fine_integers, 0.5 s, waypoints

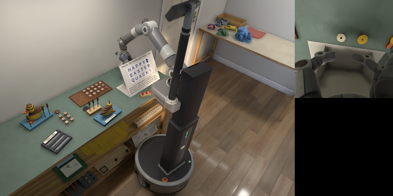R 675 28 946, -12 -7 -99, 29 -96 3, 42, tips 0 -33 158, 30 124 157, 0 32 160, -30 124 157. Base. Camera -804 1063 2202, 55 -50 -67, -62 -78 8
67490,2835,94600,30527,4540,-1980,4188,0,-3339,15797,3034,12414,15729,0,3179,16013,-3034,12449,15696,0,0,0

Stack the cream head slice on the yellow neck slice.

67534,3000,87623,30326,5574,-1736,4238,0,-3372,15804,3034,12365,15791,0,3205,16001,-3034,12453,15691,17,0,-3
